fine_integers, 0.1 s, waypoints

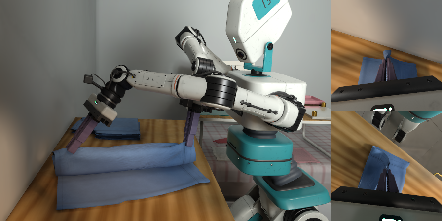R 328 98 888, 16 7 -98, -40 92 0, 5. L 702 230 911, 58 10 -81, 35 -92 14, 4. Base. Camera 587 1393 1288, -13 -97 -22, -99 13 4
32753,9763,88766,-5991,29083,555,499,70239,23012,91126,29019,6068,9631,430,0,0,0

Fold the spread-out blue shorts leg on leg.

32720,9709,88768,-6178,29045,602,0,70273,23023,91151,29139,6175,9548,644,-1,-1,147
